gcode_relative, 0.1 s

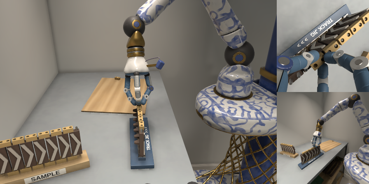R 505 119 985, 5 42 -91, 96 22 15, 11, tips 0 -15 147, 9 5 144, -13 7 147. Base. Camera 678 843 1375, -21 -88 -43, -97 24 -1

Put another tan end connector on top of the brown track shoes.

G91 G1 X0.0 Y0.0 Z-0.8 A0.0 B0.0 C0.3 S0.0
